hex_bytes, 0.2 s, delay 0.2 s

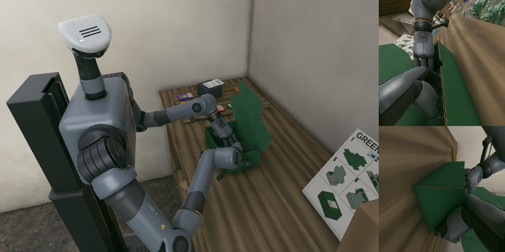R 197 755 812, 73 66 20, -26 0 97, 24, tips 17 27 124, 25 68 125, 6 68 124, -14 68 121. L 116 771 926, 19 98 5, -52 6 85, 45, tips 17 -13 124, 26 -75 125, 6 -74 124, -15 -75 121. Base. Camera 1613, -4 57 82, 100 6 0

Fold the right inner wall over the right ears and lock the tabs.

8397FF8338187DA810D1780281A7F97FC8067F48008037F28107CB8017DA7F27988008008001A67F88907F580779D8018007A08017F979D8018018007FC
